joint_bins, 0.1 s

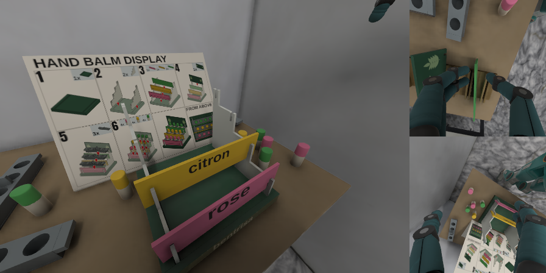R joints 100 120 -72 129 -63 95 90, 268 -400 344, 1 1 -100, -54 84 0, 126, tips 0 -75 146, 12 74 147, -12 74 147. L joints 76 104 -85 131 -94 63 -127, 322 379 143, 7 0 -100, -99 -11 -7, 29, tips 0 24 145, 12 -23 146, -12 -23 146. Torso joints 478. Base. Head -30 33. Camera 185 -44 292, 73 -42 -55, -50 -87 0

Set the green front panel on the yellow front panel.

128 128 128 128 128 128 128 255 128 128 128 128 128 128 128 128 128 121 133 125 116 134 120 108 60 128 128 128 128 128 128 128 128 128 128 128 128 128 128 128
